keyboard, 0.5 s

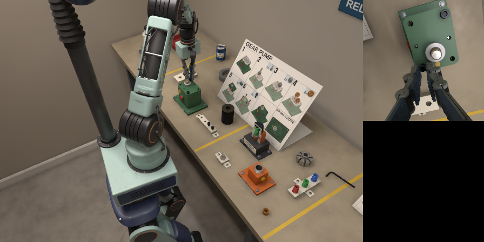R -16 824 1118, -1 100 -1, -87 -1 -49, 12. Base. Camera 1805, -5 71 71, 100 6 0

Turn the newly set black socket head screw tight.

> d6 e50 x12
